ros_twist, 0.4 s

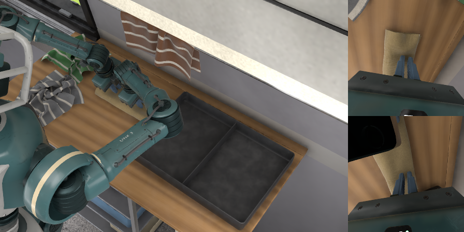R 545 -23 31, 28 0 -96, 96 -1 28, 9. L 544 94 32, 28 0 -96, 96 -1 28, 9. Base. Camera -255 -763 1290, 51 38 -78, 60 -80 0

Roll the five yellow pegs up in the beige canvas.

right_twist: {linear: {x: 0.037, y: 0.001, z: 0.002}, angular: {x: 0.00, y: 0.00, z: 0.00}}
right_gripper: {position: 0.010}
left_twist: {linear: {x: 0.038, y: 0.000, z: 0.001}, angular: {x: 0.00, y: 0.00, z: 0.00}}
left_gripper: {position: 0.010}
cmd_vel: {linear: {x: 0.000, y: 0.000}, angular: {z: 0.000}}
